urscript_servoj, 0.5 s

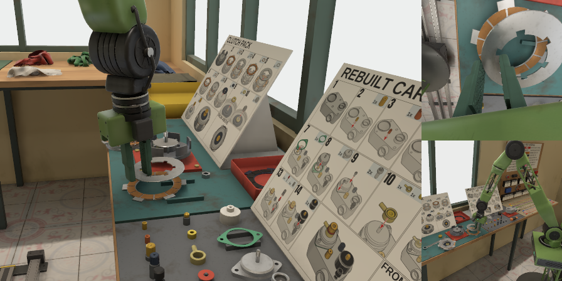R joints -1 31 132 -3 12 111, 657 12 839, 9 -1 -100, 95 -29 9, 23. Torso joints 558. Base. Camera 185 -480 1154, 77 54 -33, 58 -81 4
servoj([-0.0248, 0.5407, 2.3004, -0.0512, 0.2112, 1.9391])
rq_move(199)
set_torso([0.558])
set_base([0.000, 0.000, 0.0000])

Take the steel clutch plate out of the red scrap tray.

servoj([-0.0399, 0.5511, 2.3198, -0.0665, 0.1795, 1.9853])
rq_move(255)
